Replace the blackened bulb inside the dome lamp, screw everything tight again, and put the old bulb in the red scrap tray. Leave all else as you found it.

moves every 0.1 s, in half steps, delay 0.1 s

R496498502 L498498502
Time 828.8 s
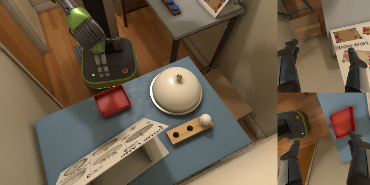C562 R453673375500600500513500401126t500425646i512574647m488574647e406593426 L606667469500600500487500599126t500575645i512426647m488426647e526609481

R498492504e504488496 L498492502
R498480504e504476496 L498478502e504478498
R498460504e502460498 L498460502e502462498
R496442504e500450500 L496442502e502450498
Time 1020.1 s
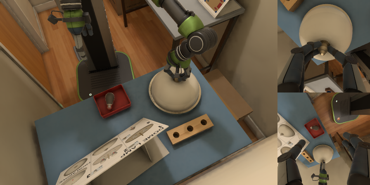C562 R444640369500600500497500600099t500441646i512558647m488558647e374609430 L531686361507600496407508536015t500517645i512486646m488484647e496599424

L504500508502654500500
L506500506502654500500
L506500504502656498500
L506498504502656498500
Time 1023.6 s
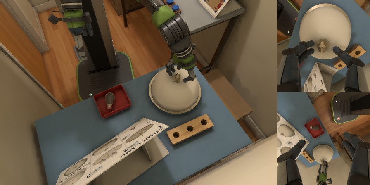C562 R445640369500600500497500600099t500441646i512558647m488558647e374609430 L532683361495600504580507440048t500533645i512468647m488467646e479608443

L547410524500490498500
L575412539500488496500
L596416549500486498500
L602426552500484500500
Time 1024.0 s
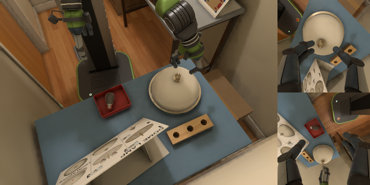C562 R444640369500600500497500600099t500441646i512558647m488558647e374609430 L538670364496600503582506444048t500533645i512468647m488468646e479609444

L598440551502480502500
L578456541502482504500
L547474528
L521486515
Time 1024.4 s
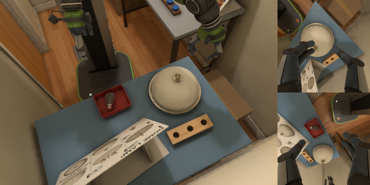C562 R445640369500600500497500600099t500441646i512558647m488558647e374609430 L554660371494600503587506452048t500533645i512468647m488468646e484608443

hold
hold
hold
hold
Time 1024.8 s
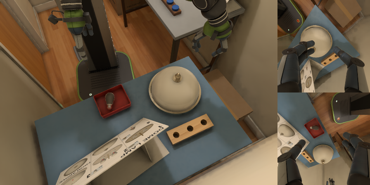C562 R444640369500600500497500600099t500441646i512558647m488558647e374609430 L557659373493600503588507454048t500533645i512468647m488468646e485607442

hold
hold
hold
hold
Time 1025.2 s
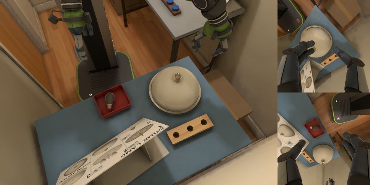C562 R445640369500600500497500600099t500441646i512558647m488558647e374609430 L557659373494600504588507454048t500533645i512468647m488468646e486607442

hold
hold
hold
hold
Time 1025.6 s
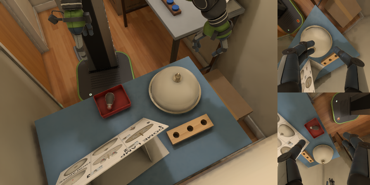C562 R445640369500600500497500600099t500441646i512558647m488558647e374609430 L557659373494600504588507454048t500533645i512468647m488468646e486607442

done
